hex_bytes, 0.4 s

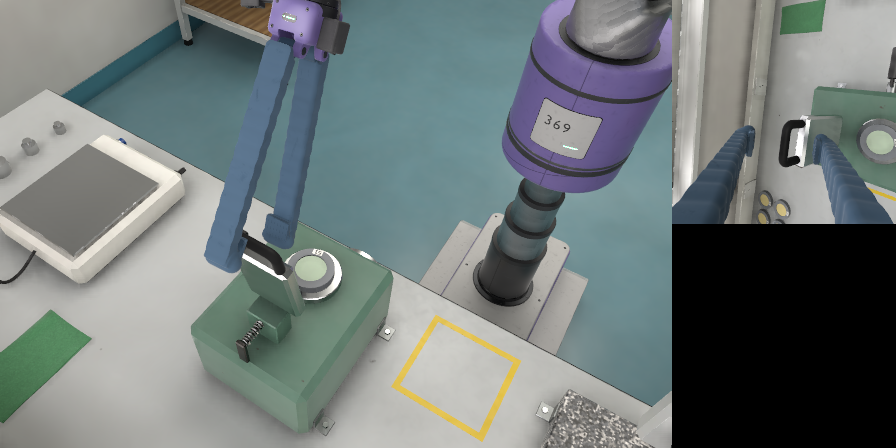R -100 601 460, -25 83 -50, 45 55 70, 102. Camera 1005, 1 78 63, 100 -1 0

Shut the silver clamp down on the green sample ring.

8008007F7800800800C1B
